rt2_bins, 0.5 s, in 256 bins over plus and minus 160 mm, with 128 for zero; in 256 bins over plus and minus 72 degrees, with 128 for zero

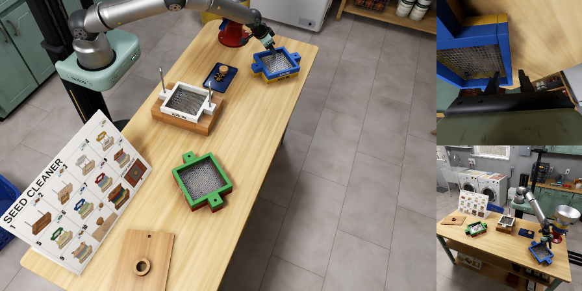R 683 451 58, 38 38 -84, -71 70 0, 40. Base. Camera 953 -800 1052, -22 53 -82, 91 41 1

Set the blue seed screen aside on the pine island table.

0 128 127 121 128 128 128 161 128 128 128
